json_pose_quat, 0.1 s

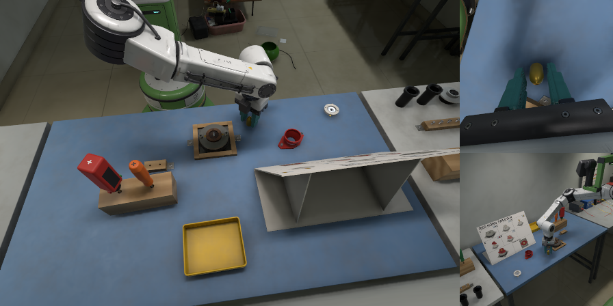R 619 355 25, 0 0 -100, 71 70 0, 34. Base. Camera 1116 232 638, -52 6 -85, 12 99 -1
{"arm": {"position": [0.619, 0.355, 0.025], "rotation": [0.001, -0.387, -0.922, 0.001], "gripper": 0.034}, "base": [0.000, 0.000, 0.000]}

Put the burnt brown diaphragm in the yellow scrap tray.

{"arm": {"position": [0.621, 0.352, 0.057], "rotation": [0.005, -0.397, -0.918, -0.008], "gripper": 0.066}}
